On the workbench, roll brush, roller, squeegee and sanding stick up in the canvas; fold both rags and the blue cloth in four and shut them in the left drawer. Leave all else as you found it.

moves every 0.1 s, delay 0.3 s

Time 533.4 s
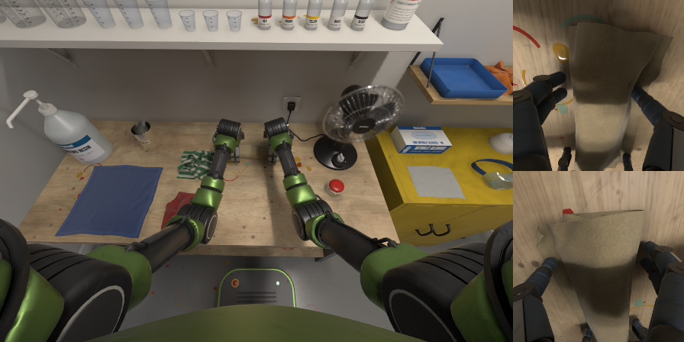C558 R521691396500600500494500400111t500435646i512564647m488564647e543642295 L478690394501600500505500600082t500551645i512451646m488451646e458644292 E500558

Rt500504500i500496500m500497500 Lt500495500i500505500m500505500
Rt500505500i500496500m500496500 Lt500495500i500505500m500505500
Ri500496500 Lt500495500i500505500m500505500
Rt500505500i500496500m500496500 Lt500495500i500505500m500505500
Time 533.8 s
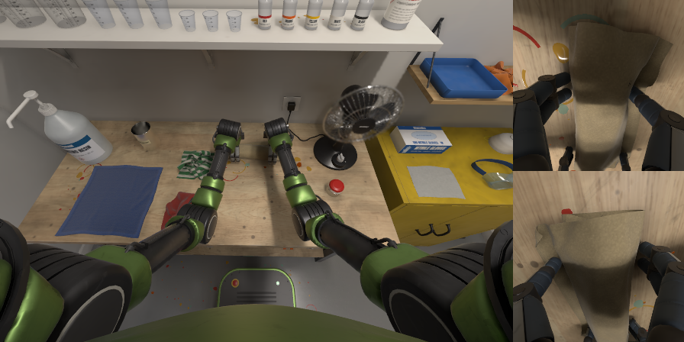C558 R521691395500600500494500400101t500441646i512559647m488560647e543642294 L478690394501600500505500600071t500545645i512457646m488457646e458644292 E500558

Rt500505500i500496500m500496500 Lt500495500i500505500m500505500
Rt500505500i500496500m500496500 Lt500495500i500505500m500505500
Rt500505500i500495500m500496500 Lt500495500i500505500m500505500
Rt500505500i500495500m500496500 Lt500495500i500505500m500505500
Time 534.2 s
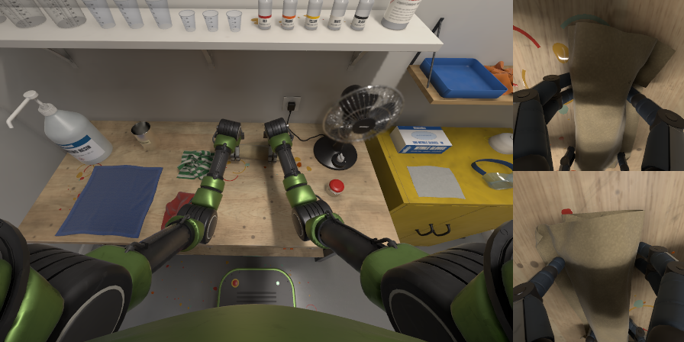C558 R521691395500600500494500400092t500446646i512555647m488556647e543642294 L478690394501600500505500600060t500540645i512463646m488463646e458644292 E500558

Rt500505500i500495500m500496500 L500500499t500495500i500505500m500505500
Rt500505500i500495500m500496500 Lt500499500i500505500m500505500
Rt500505500i500495500m500496500 Li500505500m500505500
R501499499t500505500i500495500m500496500 Li500505500m500505500
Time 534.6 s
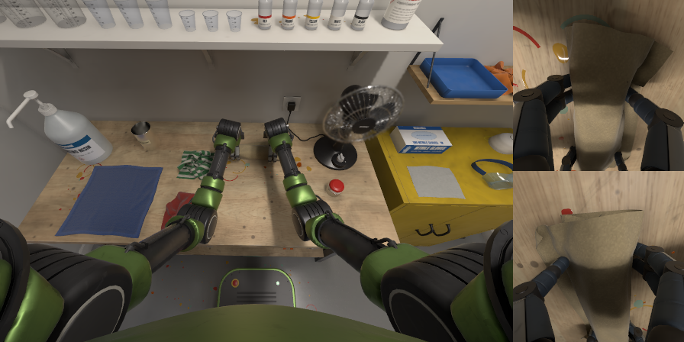C558 R521691395500600500494500400080t500452646i512549647m488551647e543642294 L478690394501600500505500600052t500537646i512467646m488467646e458644292 E500558

Rt500505500i500495500m500496500 Li500505500m500505500
Rt500505500i500495500m500496500 Li500505500m500505500
R500499499t500505500i500495500m500496500 L501501499499501500500i500505500m500505500
Rt500505500i500495500m500495500 Lt500499500i500506500m500505500
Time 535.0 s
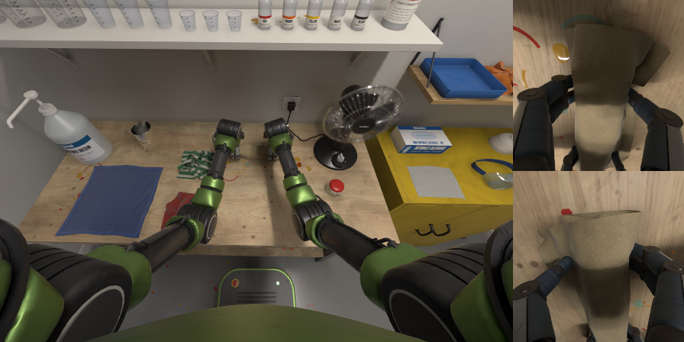C558 R521691395500600500494500400070t500458646i512545647m488547647e543642295 L478690395501600500505500600048t500537646i512472647m488472647e458644293 E500558

Rt500505500i500495500m500495500 Lt500499500i500506500m500506500
Rt500505500i500495500m500495500 Lt500499500i500506500m500506500
Rt500505500i500495500m500495500 Lt500499500i500507499m500506499
Rt500505500i500495500m500495500 Lt500499500i500507499m500507499
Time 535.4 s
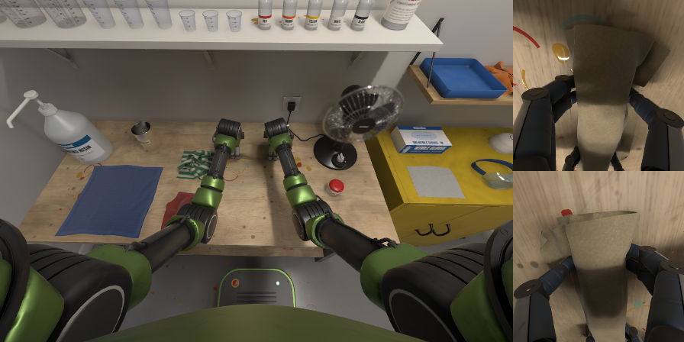C558 R521691395500600500494500400060t500464646i512540647m488542647e544642295 L478690395501600500505500600046t500538646i512476647m488475647e458644293 E500558

Rt500506500m500495500 Lt500499500i500507499m500507499
Rt500501500i500495500m500495500 Lt500499500i500507499
Ri500495499m500495499 Lt500499500i500507499m500507499
Rt500501499i500495499m500494499 Lt500499500i500507499m500507499
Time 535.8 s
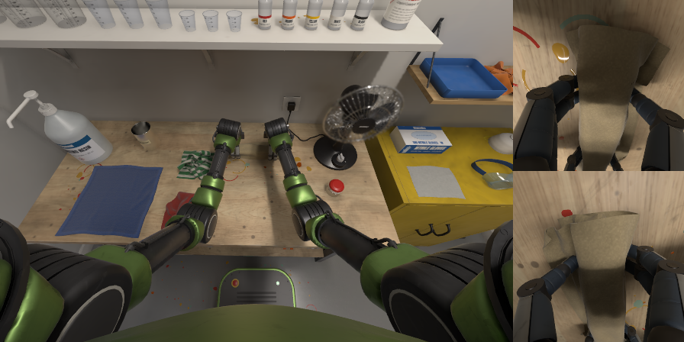C558 R521691395500600500494500400053t500467646i512538647m488538647e543642295 L478690395501600500505500600045t500541646i512479647m488479647e458644293 E500558

Ri500495499 Lt500499500i500507499m500507499
Rt500501499i500495500m500495500 Lt500499500i500507499m500507499
Rt500501500m500495500 Lt500499500i500508499m500507499
Rt500501500i500495500m500495500 Lt500499500m500507499
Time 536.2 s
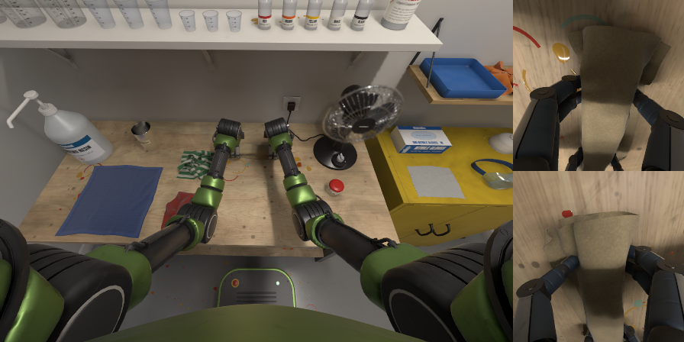C558 R522690396500600500494500400053t500465646i512535647m488535647e543642295 L478690395500600500505500600045t500544646i512483648m488482647e458644293 E500558

Rt500501500i500495500m500495500 L500501499t500499500i500508499m500507499
Rt500501500i500495500m500495500 Lt500499500i500503499m500508499
Rt500501500i500494500m500494500 Lm500508499
Rt500501500 Lt500498500i500504498m500504498
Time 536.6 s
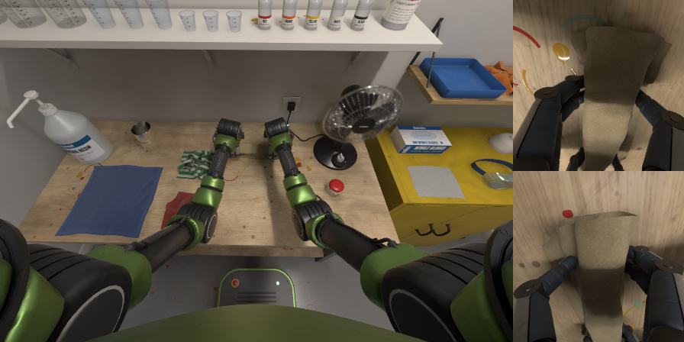C558 R521690396500600500494500400052t500463646i512533647m488533647e543642295 L478690395501600500505500600045t500547645i512486648m488485648e458644293 E500558

Rt500501500i500494500m500494500 Lt500494500i500507497m500506497
Rt500501500i500493499m500493499 Lt500489500i500509497m500509496
Rt500501500m500493499 Lt500487500i500510496m500510496
Rt500501500i500493499m500493499
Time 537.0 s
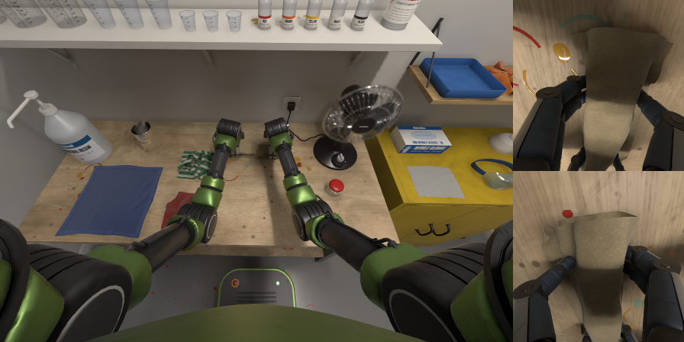C558 R521690396500600500494500400053t500460646i512531647m488530647e543642295 L478690395501600500505500600045t500550645i512488647m488488648e458644293 E500558

Rt500500499m500498499
hold
Rt500503500i500497499m500497499 L500500499500500500500
Rt500507500i500495499m500494499
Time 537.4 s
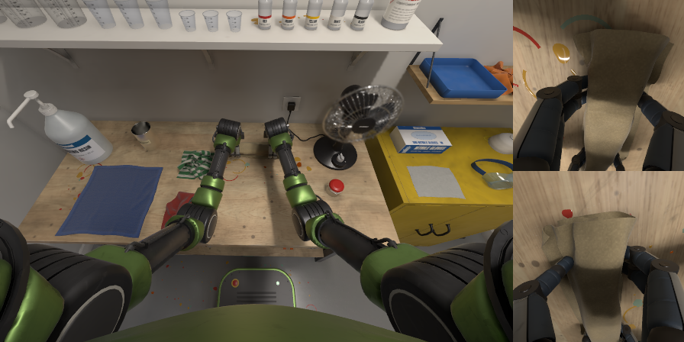C558 R521690396500600500494500400053t500458646i512529647m488528647e543642295 L478690395501600500505500600044t500550645i512489647m488489647e458644293 E500558

Rt500512499i500492498m500491498
Rt500513499i500491498
hold
Rt500511499i500493498
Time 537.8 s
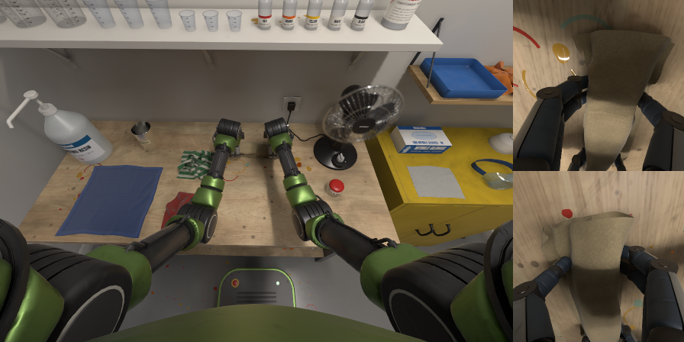C558 R521691395500600500494500400055t500455645i512528647m488528647e543642295 L478690395501600500505500600044t500550645i512489647m488488647e458644293 E500558

R500501497t500506500i500495499m500495499
R499502496t500506500i500495499m500494499 Li500509497
R499502496t500507500i500495499
R499502496t500509500i500494499m500493499 L501500499
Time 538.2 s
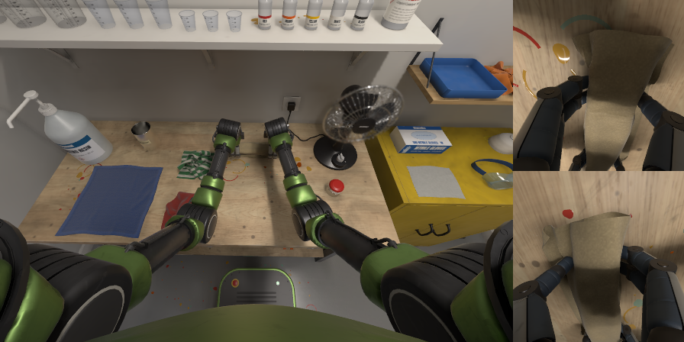C558 R521690396500600500494500400049t500459645i512526646m488525646e543642295 L478690395501600500505500600043t500549645i512490647m488489647e458644293 E500558

R499502496i500494499
R499502495t500511499i500493498m500493498
R499502495m500493498
R499502495
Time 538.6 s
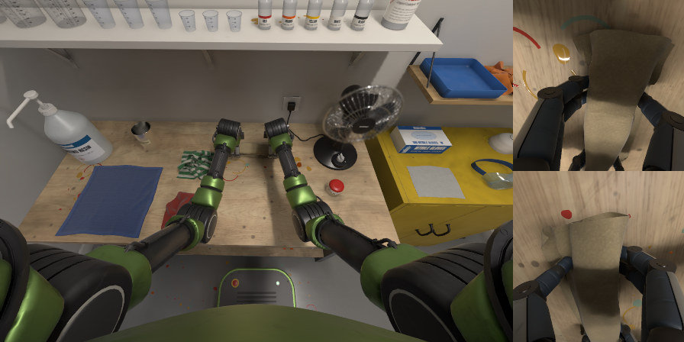C558 R522690395500600501494501400049t500458645i512524646m488524646e544643294 L478690395500600500505500600043t500549645i512490647m488489647e458644293 E500558

R499503495t500512499i500494499
R499503495 L501501500
R499504495t500509499i500496499m500495499
R499504495t500506500i500497500m500497500
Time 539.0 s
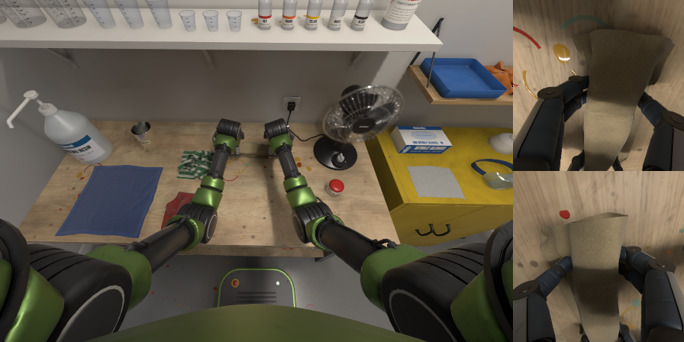C558 R522690394500600501494501400047t500459645i512523646m488523646e544643293 L478691395500600500505500600043t500549645i512490647m488488647e458644293 E500558

R499504495
R499503495m500497500
R499504495t500508499i500496499m500496499
R499504495t500509499i500495499m500495499
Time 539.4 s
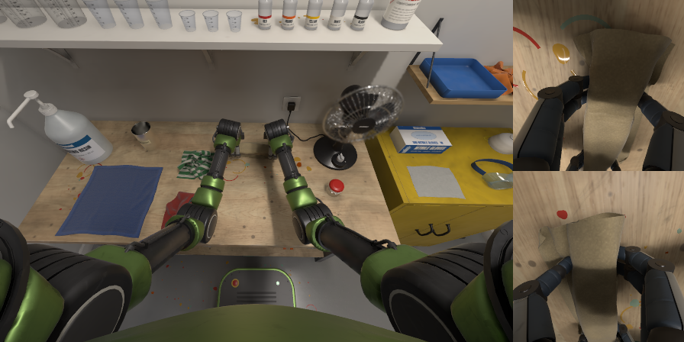C558 R521690394500600501494501400044t500460645i512522646m488522646e544644293 L478691395500600500505500600043t500549645i512490647m488488647e458644293 E500558

Rt500510499m500495499
R499504496t500511499i500494499m500494499 L501500499500500501500
R499504496t500510499i500495499m500495499
Rt500507499i500497499m500497499
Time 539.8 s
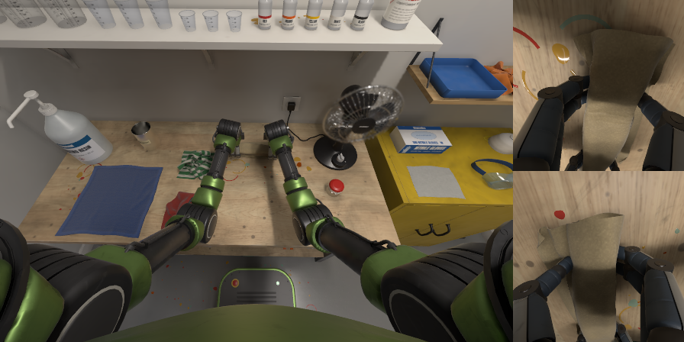C558 R521690393500600501494501400044t500460645i512522646m488521646e544644292 L478691395500600500506500600043t500549645i512490647m488488647e458644293 E500558

hold
Rt500508500
Rt500509500i500496499m500496499
Rt500510500i500495499
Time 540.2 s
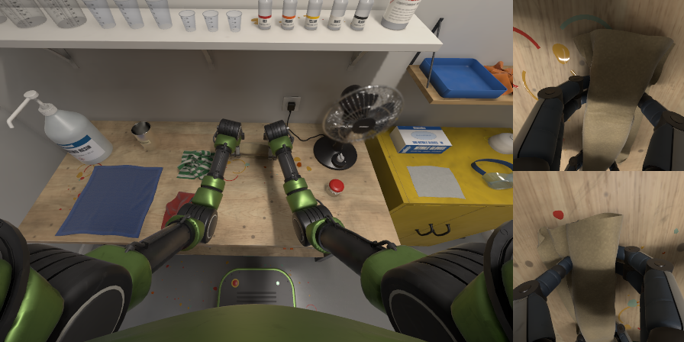C558 R521690393500600501494501400044t500460645i512522646m488521646e544644292 L478691395500600500506500600043t500549645i512490647m488488647e458644293 E500558

Rt500511499m500495499
Rt500512499i500494499m500494499
Rt500508499i500497499m500497499
R499503496t500507499 L500499500
R499501496 L500498500500499499500
R498499496498500501500 L500495499
R498497496t500509499i500496499m500496499 L500493499
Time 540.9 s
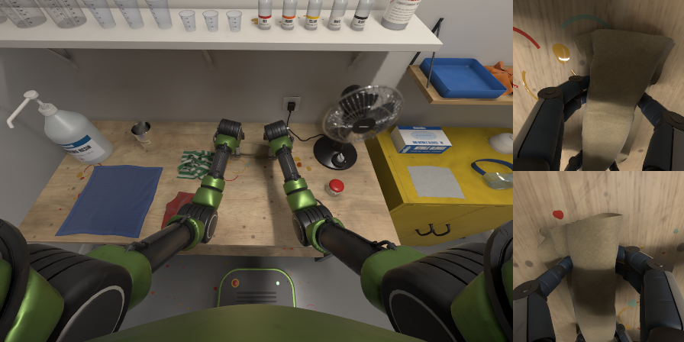C558 R521690393500600501494501400044t500460645i512522646m488521646e544644292 L478691395500600500506500600043t500549645i512491647m488488647e458644293 E500558

R499495497t500510499i500495499 L500492499
R500494497m500495499 L501492499500499500500
R500493498t500510499i500494499m500495499 L501492498t500489500i500507497m500511496
R500493499t500510499i500493499m500495499 L500492498t500489499m500511496
